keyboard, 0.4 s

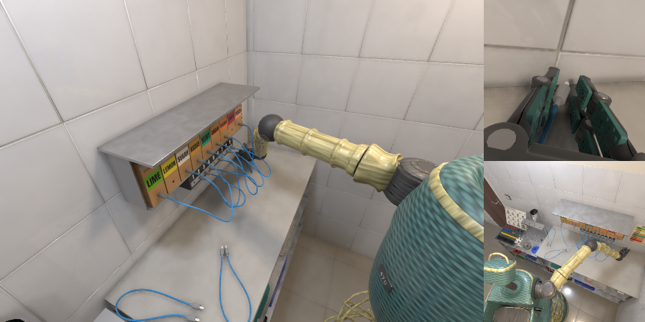R -39 886 1353, -58 46 67, 75 0 66, 25. Base. Camera 919, -1 57 82, 100 2 0

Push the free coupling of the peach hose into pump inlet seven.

> a1 f1 w3
